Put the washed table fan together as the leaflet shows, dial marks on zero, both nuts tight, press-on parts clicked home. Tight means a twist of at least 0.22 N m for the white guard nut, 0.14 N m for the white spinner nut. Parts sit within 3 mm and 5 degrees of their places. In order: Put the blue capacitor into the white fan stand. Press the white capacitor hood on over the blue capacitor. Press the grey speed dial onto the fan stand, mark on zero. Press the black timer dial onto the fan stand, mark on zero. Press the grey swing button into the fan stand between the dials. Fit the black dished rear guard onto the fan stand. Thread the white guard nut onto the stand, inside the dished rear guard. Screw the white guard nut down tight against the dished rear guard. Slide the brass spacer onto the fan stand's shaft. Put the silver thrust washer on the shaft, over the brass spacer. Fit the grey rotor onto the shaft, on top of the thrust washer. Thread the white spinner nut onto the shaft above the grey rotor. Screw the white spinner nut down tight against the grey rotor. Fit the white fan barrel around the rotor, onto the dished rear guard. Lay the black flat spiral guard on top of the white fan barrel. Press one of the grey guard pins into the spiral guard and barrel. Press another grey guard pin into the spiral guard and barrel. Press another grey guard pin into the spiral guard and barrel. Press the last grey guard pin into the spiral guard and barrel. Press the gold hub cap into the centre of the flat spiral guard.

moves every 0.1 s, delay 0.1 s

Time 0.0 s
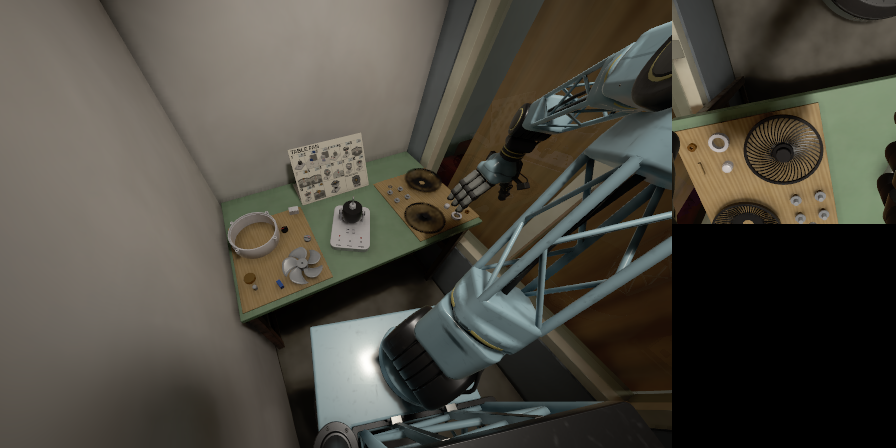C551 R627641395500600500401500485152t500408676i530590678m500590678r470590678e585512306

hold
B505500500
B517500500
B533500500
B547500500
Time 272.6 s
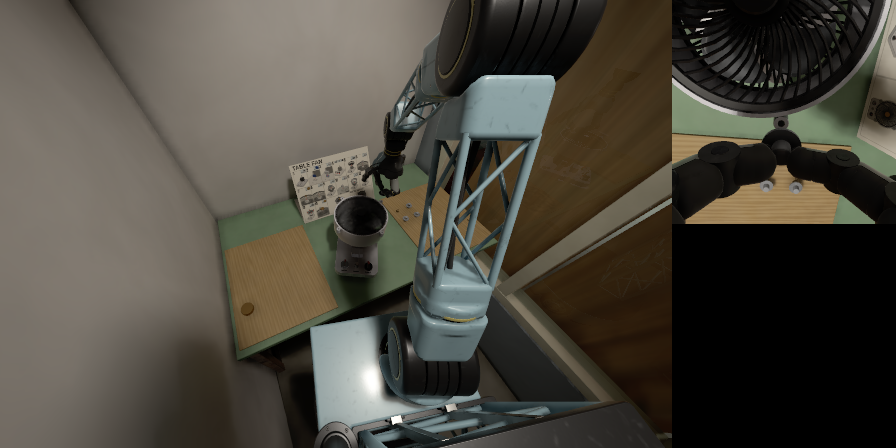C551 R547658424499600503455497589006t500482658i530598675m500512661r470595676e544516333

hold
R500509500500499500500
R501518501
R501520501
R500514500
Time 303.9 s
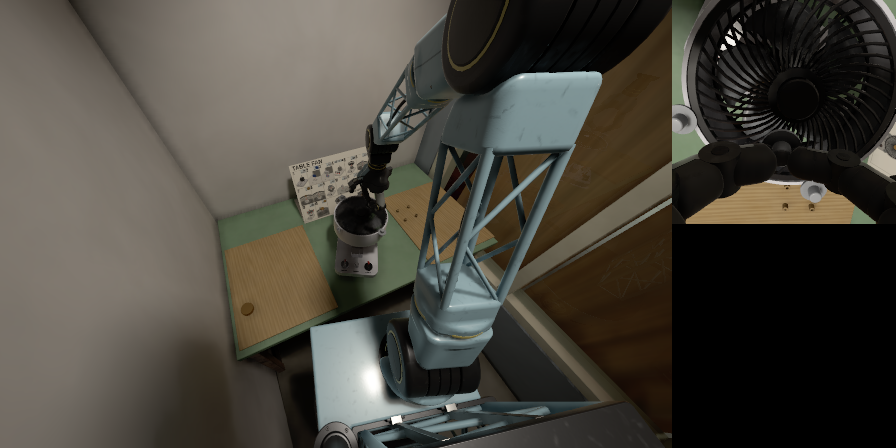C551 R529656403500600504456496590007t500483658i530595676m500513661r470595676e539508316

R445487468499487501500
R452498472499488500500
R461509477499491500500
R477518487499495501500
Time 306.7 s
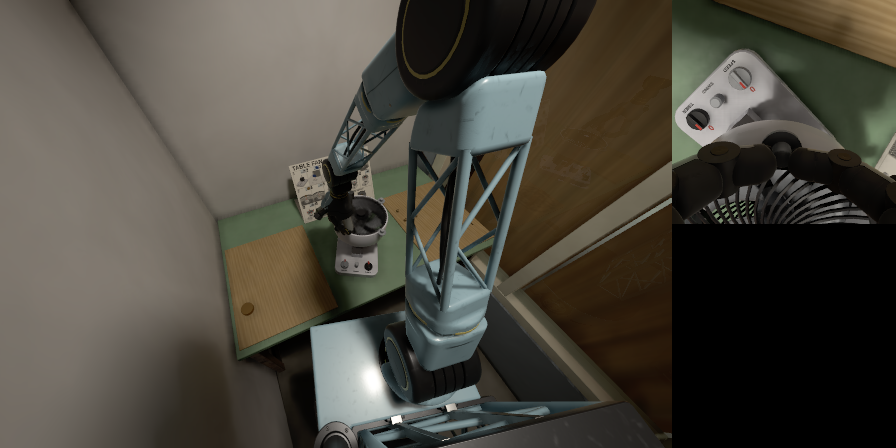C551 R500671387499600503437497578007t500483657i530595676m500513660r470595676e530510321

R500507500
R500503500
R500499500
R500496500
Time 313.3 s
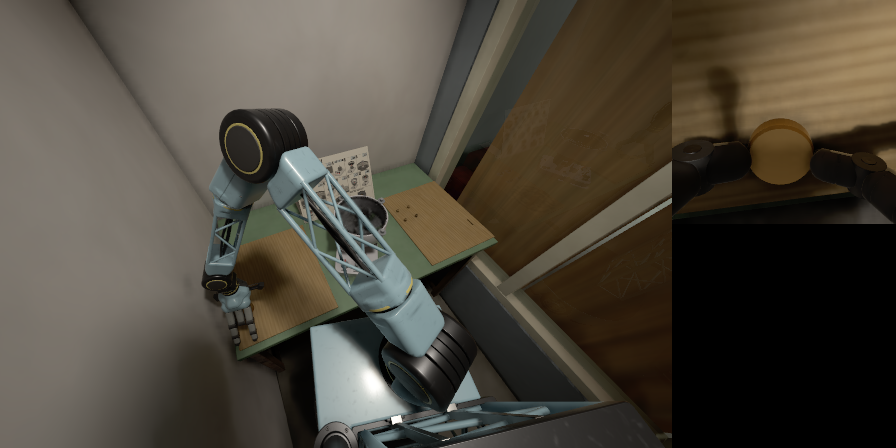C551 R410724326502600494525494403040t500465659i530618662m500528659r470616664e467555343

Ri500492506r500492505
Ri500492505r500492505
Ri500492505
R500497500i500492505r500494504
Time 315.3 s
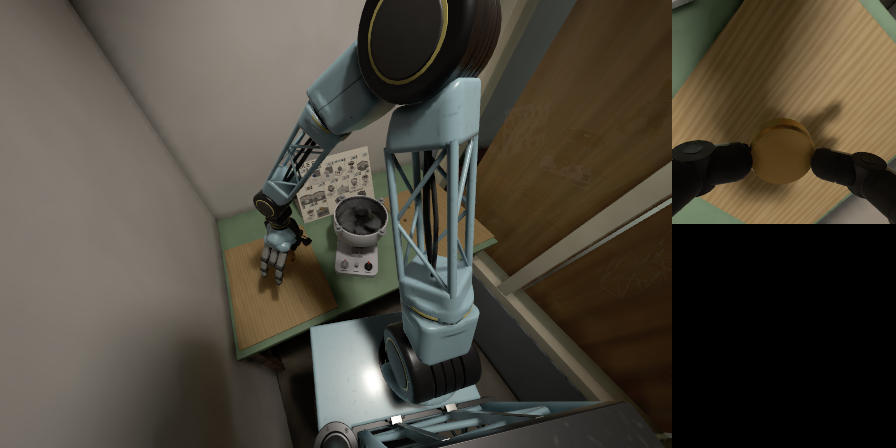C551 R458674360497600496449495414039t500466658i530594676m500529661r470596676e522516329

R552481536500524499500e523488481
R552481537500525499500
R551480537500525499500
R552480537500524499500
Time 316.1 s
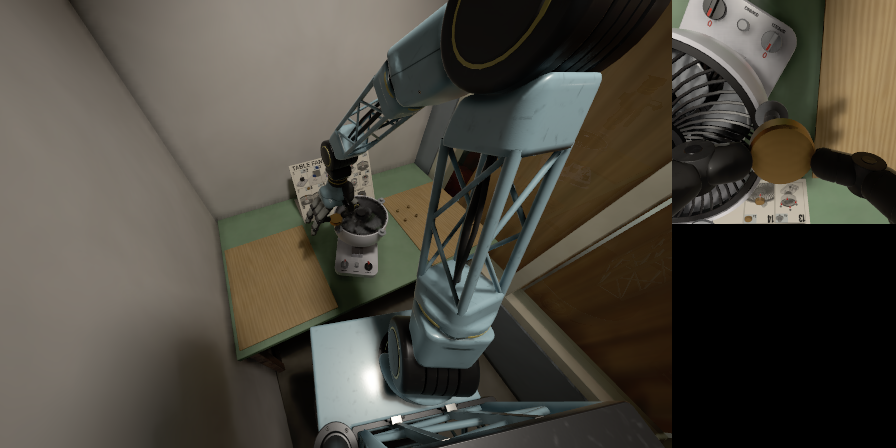C551 R501658390496600499405496468039t500466658i530594676m500529661r470596676e540508317

R551482536500524499500
R544493531500521499500
R535506525500516499500
R520518515500509499500
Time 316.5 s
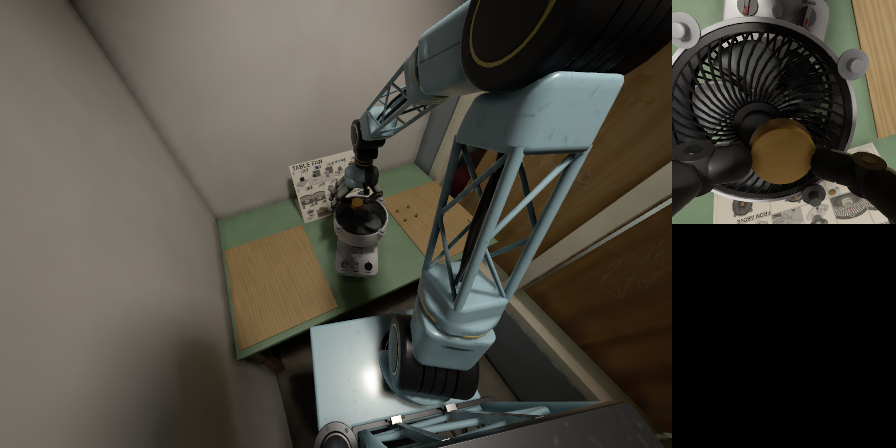C551 R520653403496600499400496500039t500466658i530594676m500529661r470596676e545508318

R507521506501504499500
R500514500
R499505499
hold
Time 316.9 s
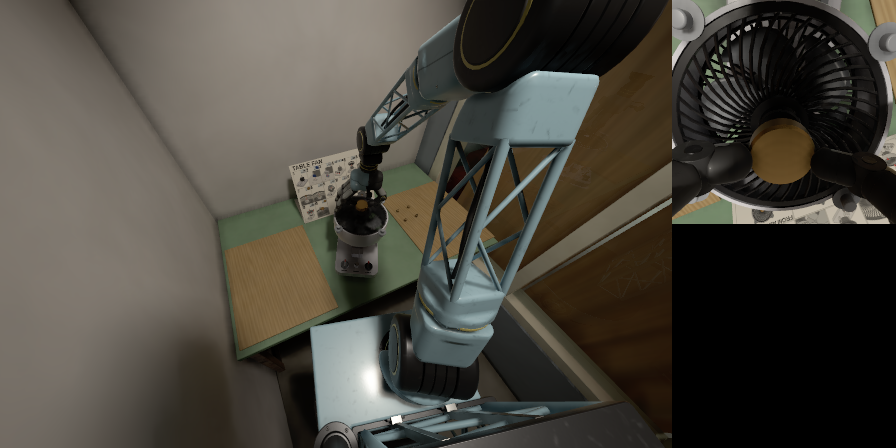C551 R524660406497600500400497506039t500466658i530594676m500529661r470596676e547511324

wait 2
R500507499500499500500
R500514499
R500516499
R500512500
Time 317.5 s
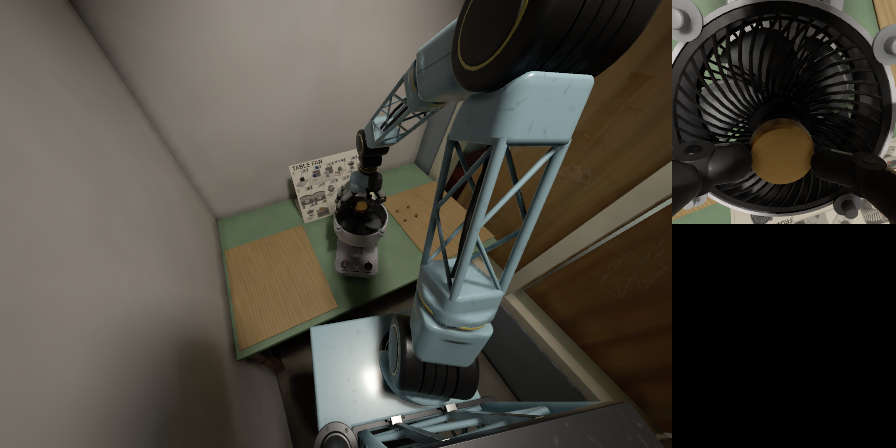C551 R523662406497600500400497505039t500466658i530594676m500529661r470596676e546512326

R500509499
R500508500
R500505500
R500502500
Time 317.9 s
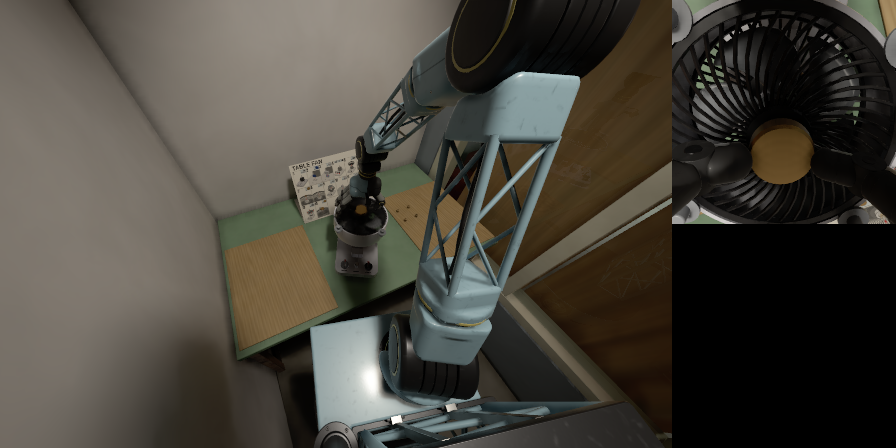C551 R523667405497600500400497505039t500466658i530594676m500529661r470596676e546513329

hold
hold
R500504500
R500508500
R500511500
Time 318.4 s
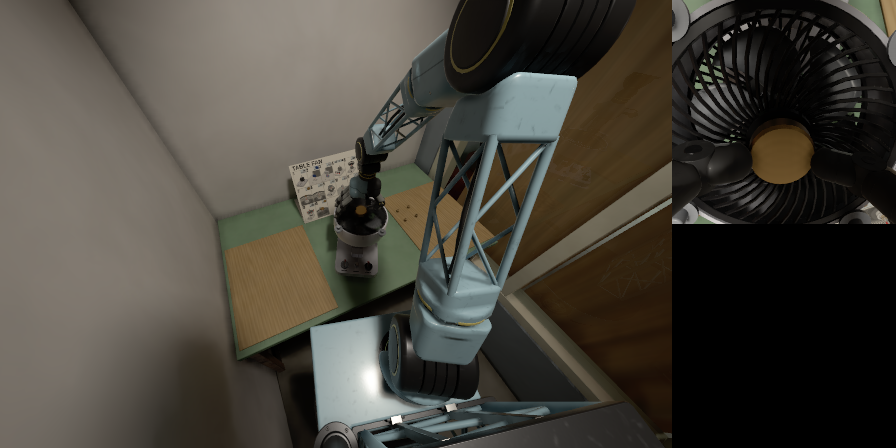C551 R523668406497600500400497505039t500466658i530594676m500529661r470596676e546514329

R500511500
R500510500
R500507500
R500500500
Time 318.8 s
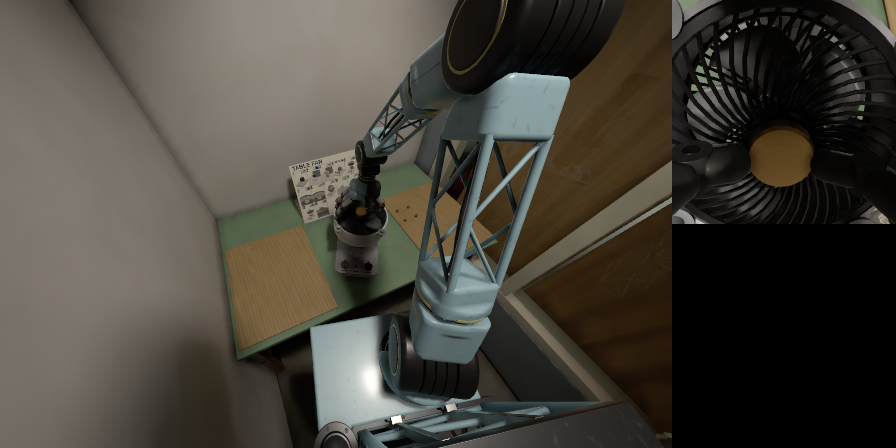C551 R523670406497600501400497505040t500465657i530594676m500528659r470596676e546515331

R500494500
R500493500
Rt500509497m500484494r500499500
hold
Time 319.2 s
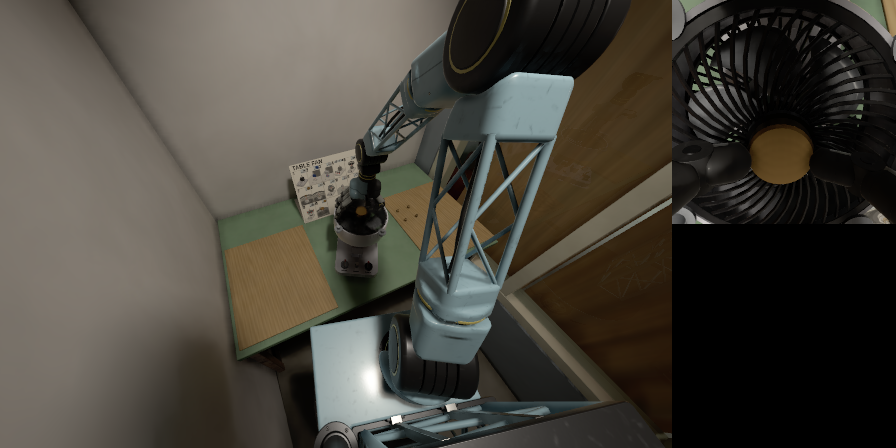C551 R524669405497600500400497505039t500466658i530594676m500528661r470596676e547514330

hold
R500500500t500505498m500492496
R501502500t500500499m500501500r500501500
Rt500500501
Rm500501500
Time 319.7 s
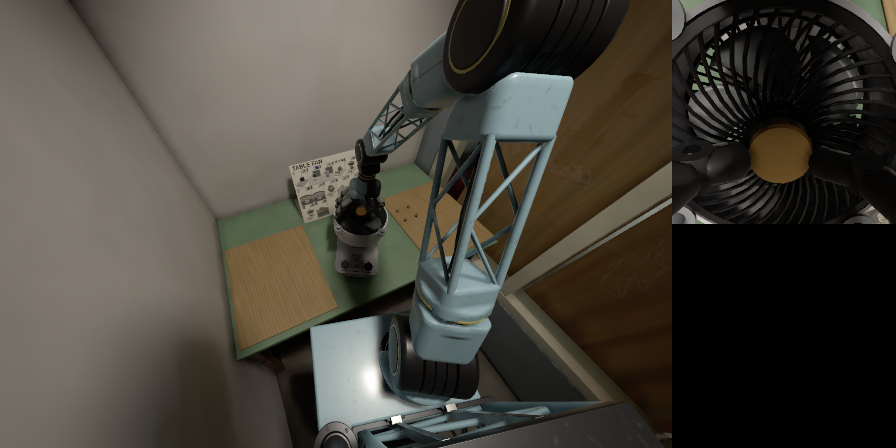C551 R523669406497600500400497505039t500465658i530594676m500528661r470595676e546514330

R500497499t500499502m500501500
R500491499t500500501i500502499r500502499
R501481494t500496506i500504498m500504500r500503498
R502473488t500493510i500514493m500510505r500516491
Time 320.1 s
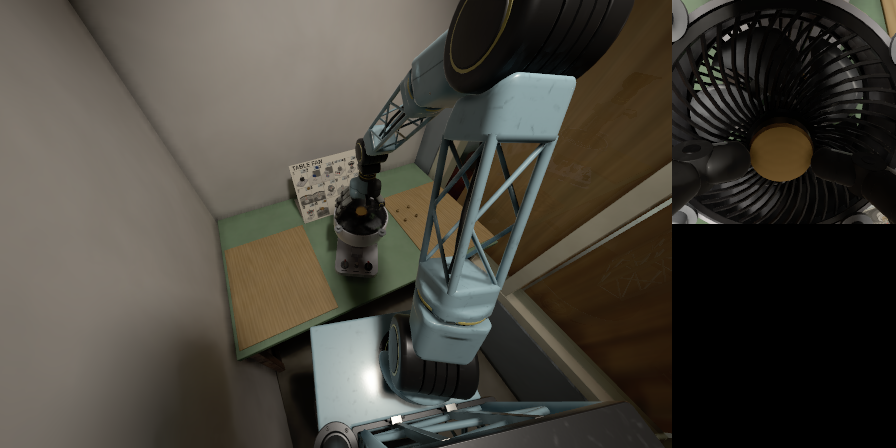C551 R524668405497600500400497505041t500465660i530594676m500529661r470596676e546514329

R503466481t500490514i500522488m500513510r500517490
R503464478t500488511i500520488m500510512r500516490
R503468479499500500500t500488507i500514490m500510512r500515489
R503474484t500493503i500509492m500506508r500512491
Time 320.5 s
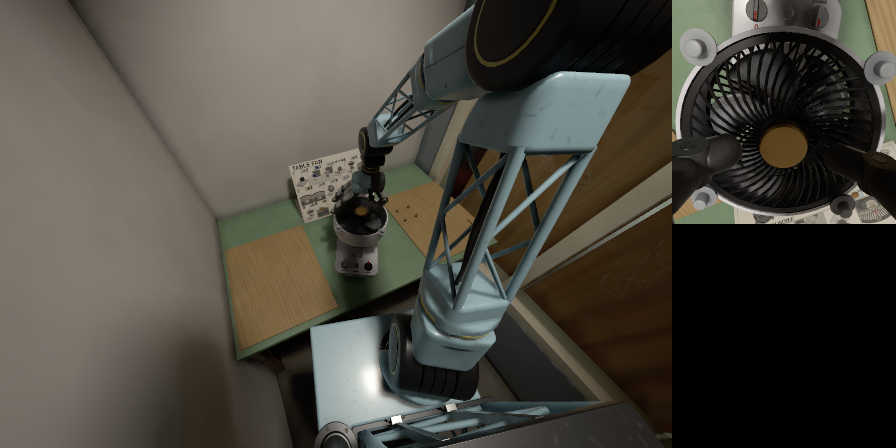C551 R525655399497600501400497505064t500455673i530614665m500542670r470612667e546508315

R501486491t500497501i500507494m500504504
Rt500501499r500504497
Rt500503499
Rr500501499
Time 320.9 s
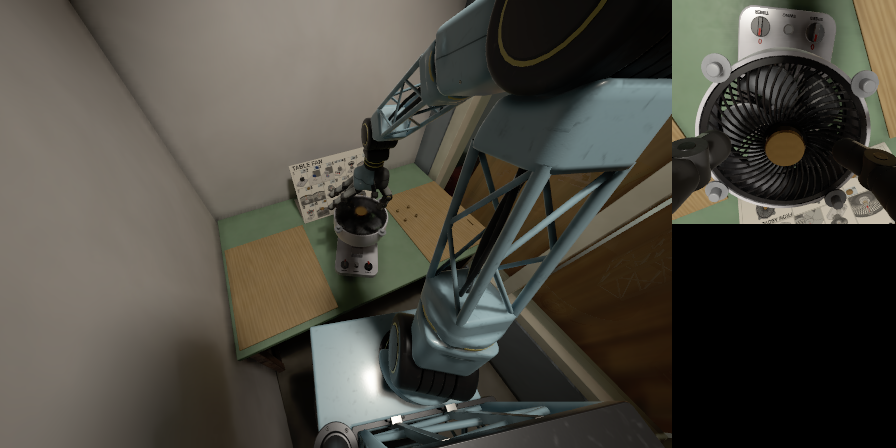C551 R525648394497600500400497505077t500447676i530624657m500548678r470624658e545505307

Rt500502500
hold
hold
hold
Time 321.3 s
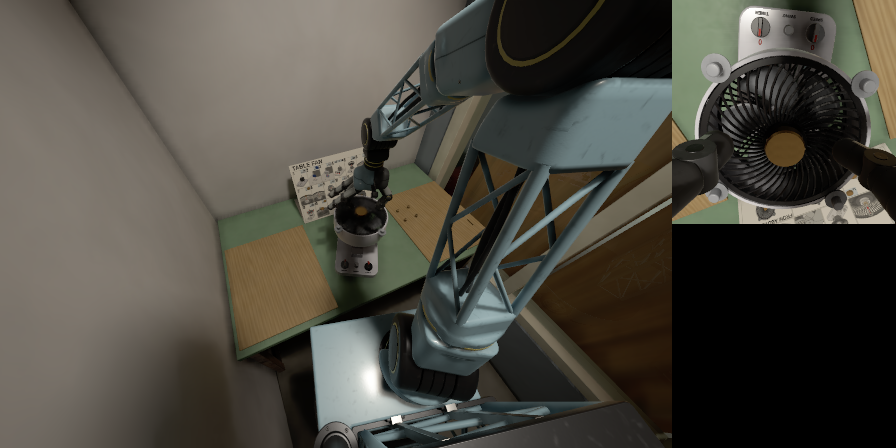C551 R525648394497600500400497505075t500450676i530624657m500548678r470624657e545505307

hold
hold
hold
hold
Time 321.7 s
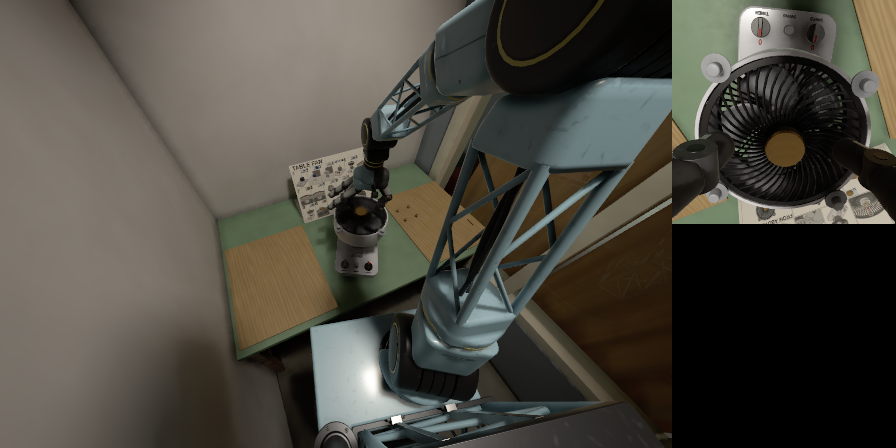C551 R525648394497600500400497505075t500450676i530624657m500548678r470624657e545505307

hold
hold
hold
hold
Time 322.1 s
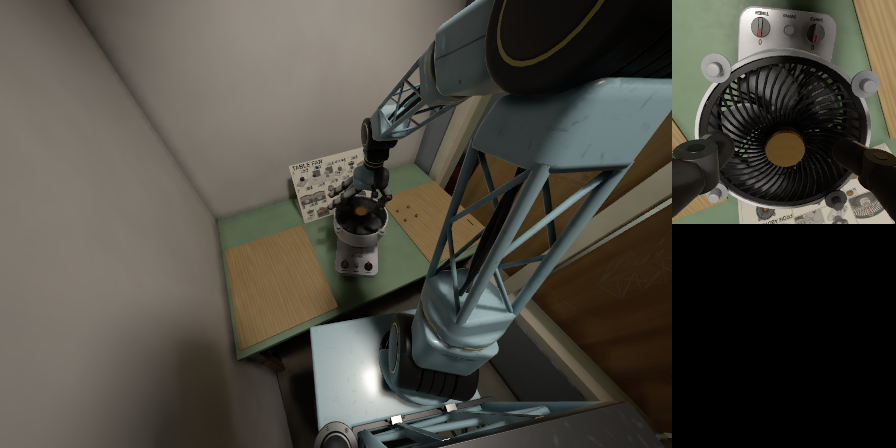C551 R525648394497600500400497505075t500450676i530624657m500548678r470624657e545505307

done
